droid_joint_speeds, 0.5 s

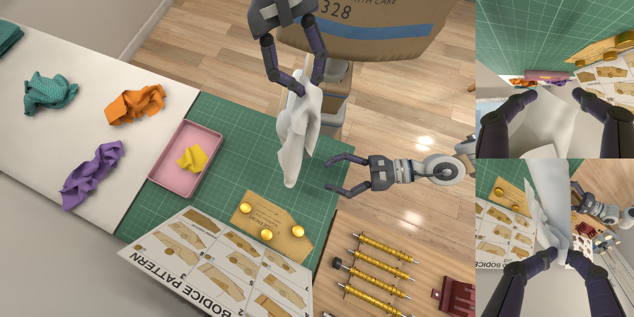R joints 137 34 -92 103 -67 27 64, 426 -118 1210, 37 45 -81, -41 86 29, 0, tips 0 -3 146, 0 11 149. L joints 75 34 -98 88 -17 18 -26, 459 23 901, 13 -87 -47, 99 15 0, 46, tips 0 32 146, 0 -31 146. Torso joints 484. Base. Camera 674 -141 1522, -32 -15 -94, -24 97 -7

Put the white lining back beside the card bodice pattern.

[0.00, 0.00, 0.00, 0.00, 0.00, 0.00, 0.00, 1.00, 0.000, 0.000, 0.000, 0.000, 0.000, 0.000, -0.01, -0.35, -0.10, -0.61, -0.02, 0.62, -0.23, 0.71, 0.000, -0.010, 0.000, 0.000, 0.008, 0.000, 0.000, 0.000, 0.000, 0.000]
